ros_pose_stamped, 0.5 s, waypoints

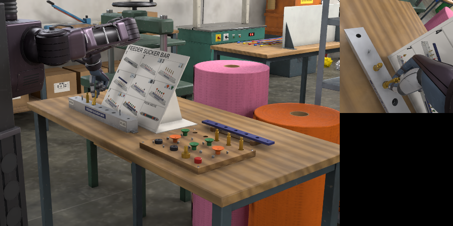R 514 34 83, -29 1 -96, 96 -2 -29, 1, tips 12 30 105, 13 50 105, 6 37 56, -8 35 50, -18 34 45. Base. Camera -1039 -1154 550, 85 46 -27, 48 -88 0
pose: {position: {x: 0.5136, y: 0.0338, z: 0.0831}, orientation: {x: -0.707, y: -0.692, z: 0.100, w: 0.105}}
gripper: {position: 0.0011}
thumb: {thumb_x: 0.0125, thumb_y: 0.0297, thumb_z: 0.1046}
index: {index_x: 0.0131, index_y: 0.0499, index_z: 0.1054}
middle: {middle_x: 0.0057, middle_y: 0.0368, middle_z: 0.0556}
ring: {ring_x: -0.0084, ring_y: 0.0347, ring_z: 0.0500}
little: {little_x: -0.0183, little_y: 0.0338, little_z: 0.0455}
base: {forward: 0.0000, left: 0.0000, turn_left: 0.000}

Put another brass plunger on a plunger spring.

pose: {position: {x: 0.5066, y: 0.0330, z: 0.0782}, orientation: {x: -0.715, y: -0.699, z: 0.018, w: 0.016}}
gripper: {position: 0.0000}
thumb: {thumb_x: 0.0137, thumb_y: 0.0368, thumb_z: 0.1027}
index: {index_x: 0.0141, index_y: 0.0435, index_z: 0.1030}
middle: {middle_x: 0.0056, middle_y: 0.0367, middle_z: 0.0562}
ring: {ring_x: -0.0084, ring_y: 0.0347, ring_z: 0.0498}
little: {little_x: -0.0181, little_y: 0.0338, little_z: 0.0455}
base: {forward: -0.0001, left: -0.0001, turn_left: 0.000}
